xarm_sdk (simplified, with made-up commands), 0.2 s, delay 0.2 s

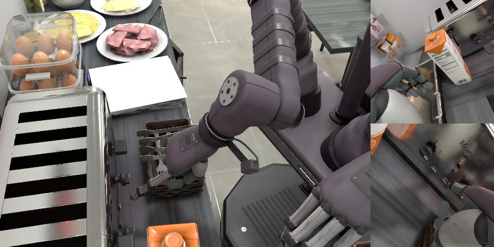R 548 146 73, -18 -14 -97, 95 -27 -14, 0, tips 27 83 92, 27 159 110, 6 32 67, -9 29 61, -19 21 67. L 470 400 226, 0 0 -100, -100 0 0, 114, tips 15 24 137, 21 -109 141, 4 -109 140, -13 -110 136, -28 -111 118. Camera 771 577 710, -31 -65 -70, -90 43 0
right.set_servo_cartesian([547.7, 146.0, 72.6, -172.0, 10.2, 75.8])
right.set_gripper_position(0)
right.move_thumb(26.9, 83.5, 92.5)
right.move_index(26.8, 159.3, 110.4)
right.move_middle(5.5, 31.6, 66.9)
right.move_ring(-9.2, 29.1, 60.5)
right.move_little(-18.8, 21.1, 67.1)
left.set_servo_cartesian([469.5, 399.7, 226.0, 179.9, -0.1, -90.0])
left.set_gripper_position(850)
left.move_thumb(15.0, 24.4, 137.4)
left.move_index(21.1, -109.2, 140.6)
left.move_middle(4.0, -109.3, 140.5)
left.move_ring(-12.6, -110.0, 135.9)
left.move_little(-28.1, -111.1, 118.1)

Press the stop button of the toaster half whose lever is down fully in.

right.set_servo_cartesian([573.7, 139.0, 56.7, -172.1, 10.1, 75.8])
right.move_thumb(25.9, 83.5, 92.2)
right.move_index(26.8, 159.4, 110.2)
right.move_middle(5.6, 30.8, 67.3)
right.move_little(-20.1, 24.4, 62.2)
left.set_servo_cartesian([469.6, 399.7, 226.0, 179.9, 0.0, -90.0])
